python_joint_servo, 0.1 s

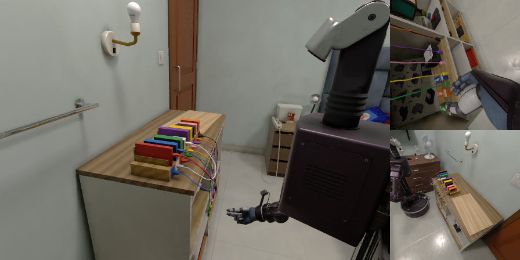R joints -11 50 -53 104 -69 -34 -110, 353 -171 573, 79 61 4, 38 -44 -81, 21, tips 12 22 104, 20 56 105, 5 56 105, -8 33 55, -17 32 50. Torso joints 509. Base. Camera 27 493 1214, 59 -73 -34, -77 -64 3
arm.servo_j([-0.197, 0.881, -0.924, 1.810, -1.202, -0.601, -1.921])
arm.gripper.move(0.021)
arm.move_thumb(0.012, 0.022, 0.104)
arm.move_index(0.020, 0.056, 0.105)
arm.move_middle(0.005, 0.056, 0.105)
arm.move_ring(-0.008, 0.033, 0.055)
arm.move_little(-0.017, 0.032, 0.050)
torso.move(0.509)
base.move(0.000, 0.000, 0.000)

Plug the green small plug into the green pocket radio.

arm.servo_j([-0.183, 0.732, -0.929, 1.642, -1.325, -0.804, -2.103])
arm.gripper.move(0.022)
arm.move_thumb(0.012, 0.023, 0.104)
arm.move_index(0.020, 0.057, 0.105)
arm.move_ring(-0.008, 0.033, 0.056)
